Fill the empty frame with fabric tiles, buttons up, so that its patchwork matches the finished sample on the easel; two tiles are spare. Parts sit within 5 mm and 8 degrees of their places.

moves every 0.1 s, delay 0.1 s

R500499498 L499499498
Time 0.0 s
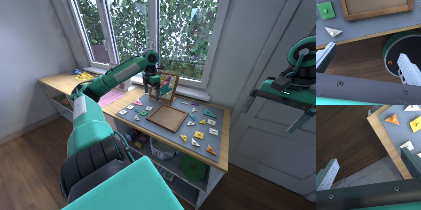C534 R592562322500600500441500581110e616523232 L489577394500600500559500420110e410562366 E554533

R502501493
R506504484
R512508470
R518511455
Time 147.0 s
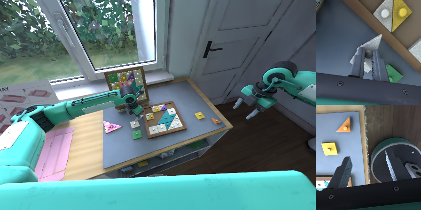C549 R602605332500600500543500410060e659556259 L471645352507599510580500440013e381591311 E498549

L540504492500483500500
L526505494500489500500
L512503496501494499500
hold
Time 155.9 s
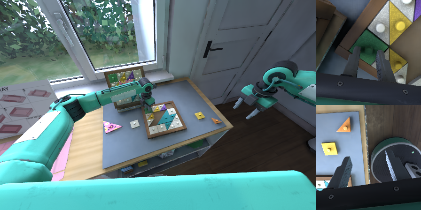C549 R602605332500600500543500410060e659556258 L478649373501600500569500428028e399588321 E498549

L452494490501511499500
L442498488501513499500e452492476
L438499486500514498500e450490471
L437499486500514498500
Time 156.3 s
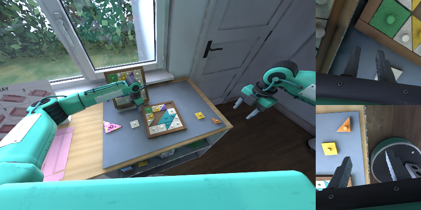C549 R602605332500600500543500410060e659556258 L457646369502600502556500417028e379585311 E498549

L436500485501514499500
L435500487501514499500
L435499489500514498500
L436500495500514498500
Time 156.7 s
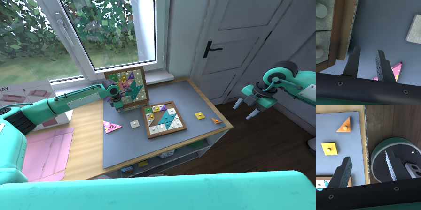C549 R602605332500600500543500410060e659556259 L430646364505600502537500407028e360582294 E498549

L436500503501514498500e477488473
L442499518501514498500
L451499535500515499500
L465500548500515499500
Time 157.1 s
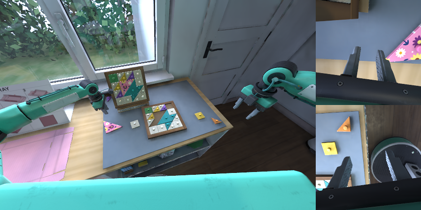C549 R602605332500600501543500410060e659556259 L404647368509600502517500401028e355579288 E498549

L478500558501514498500
L488500561501514499500
L495503559500514499500e550501550
L499504551501512499500
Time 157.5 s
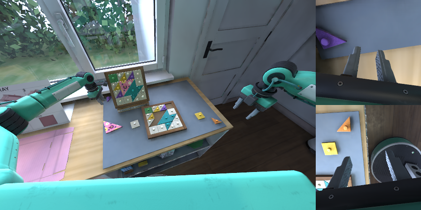C549 R602605332500600500543500410060e659556259 L394647393512599499495500400028e370580306 E498549

L501505538501508500500
L502505523501505501500
L502502509
hold
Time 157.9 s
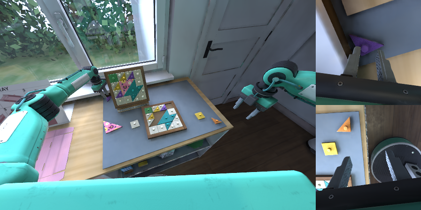C549 R602605332500600500543500410060e659556258 L394650407513599498484500401028e384580316 E498549

L500499499
hold
hold
hold
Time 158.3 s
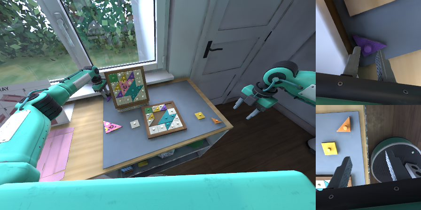C549 R602605332500600500543500410060e659556258 L394650407512599498484500401028e384580316 E498549

hold
L501499498
hold
hold
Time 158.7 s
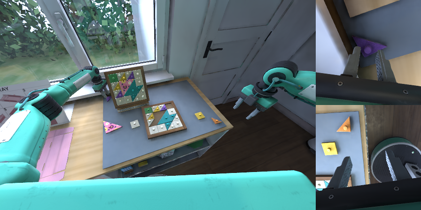C549 R602605332500600500543500410060e659556258 L394650407512599498484500401028e384580316 E498549

L500499499
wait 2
L500503499
L499509499
L499511499
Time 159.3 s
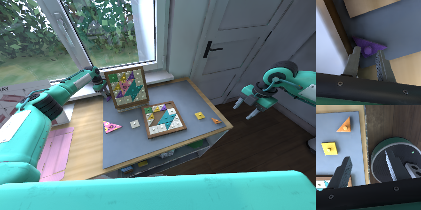C549 R602605332500600500543500410060e659556258 L394652408512599498484500401028e385581316 E498549

L500509500
L501506500
L500505499
hold
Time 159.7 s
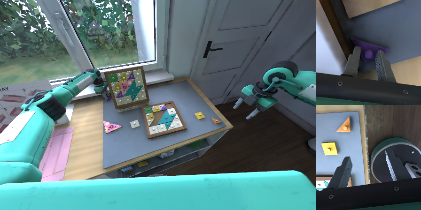C549 R602605332500600500543500410060e659556258 L394655408512599498484500401028e386583317 E498549

hold
hold
hold
L499498499500500499481
hold
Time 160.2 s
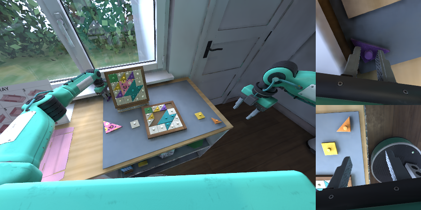C549 R602605332500600500543500410060e659556258 L394655408513599499484501401019e386583317 E498549

hold
hold
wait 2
L500491498
L500482497500499500500
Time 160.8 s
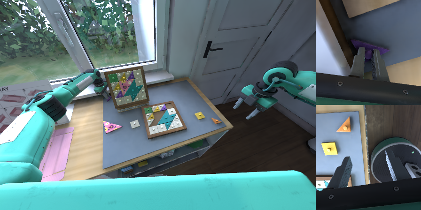C549 R602605332500600500543500410060e659556258 L394655408513599498484500401013e386582316 E498549

L502476490500493500500
L505477478500486500500
L508483462500476500500e456493468
L512491449499467500500
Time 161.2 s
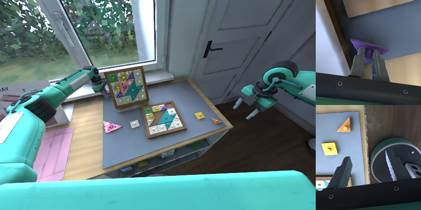C549 R602605332500600500543500410060e659556258 L396646401512599501499501400013e371579307 E498549

L516496442499462499500
L519499441499461499500
L524500442499460499500
L530500445499459499500
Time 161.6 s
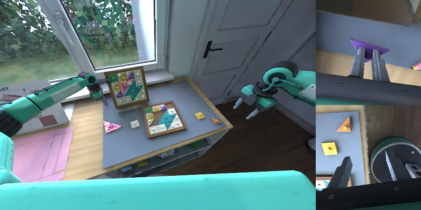C549 R602605332500600500543500410060e659556259 L404644378510599507553501415013e356579289 E498549

L540500454500459500500e492501488
L549500464499460500500
L556500476499460499500
L560500485500459499500
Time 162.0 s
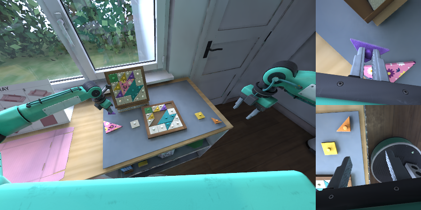C549 R602605332500600500543500410060e659556259 L422644360505599511592500460013e356581289 E498549

L561499490500460500500
L561499491500460500500e540517537
L561499490500460500500e545519536
L561499488500460500500e549520534
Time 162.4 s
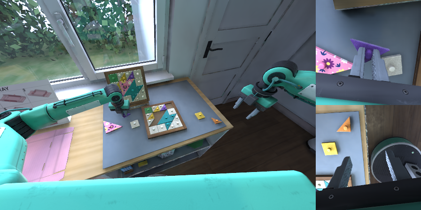C549 R602605332500600500543500410060e659556259 L448645356497599512598500520013e372590304 E498549

L560500486500459499500e552521530
L560500485501460499500
L557502484501461500500
L553503484500463500500
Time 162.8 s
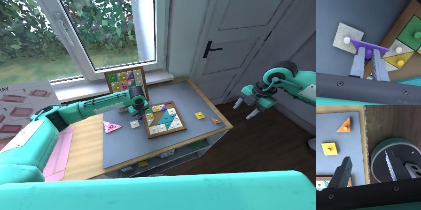C549 R602605332500600500543500410060e659556259 L475645350491599509570500572013e395599315 E498549

L541505487500472500500
L527505490501481499500e528510505
L512503494501490499500
hold
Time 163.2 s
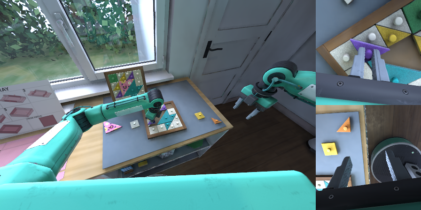C549 R602605332500600500543500410060e659556259 L491647346489599505538500592013e408604318 E498549

hold
hold
hold
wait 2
L498499500
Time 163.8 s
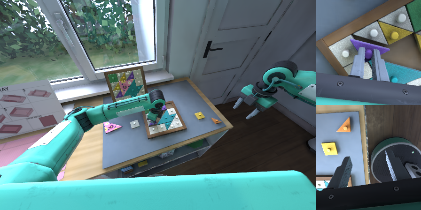C549 R602605332500600500543500410060e659556259 L491647345489599505537499593013e408605318 E498549

hold
hold
hold
L500504499500502500500
L500509499500504500500
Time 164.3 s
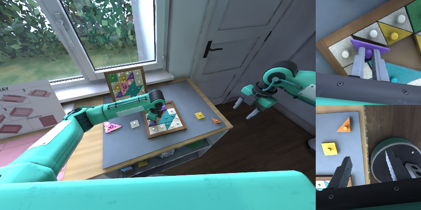C549 R602605332500600500543500410060e659556259 L491647346489599505538499593013e408605318 E498549

L499510499500503500500
L499509499
L499507499
L499506499
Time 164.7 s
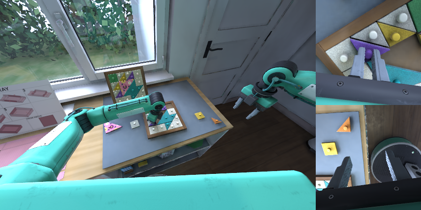C549 R602605332500600500543500410060e659556259 L491652346489599505541500591013e408606317 E498549

L498505499
L498504499
hold
hold
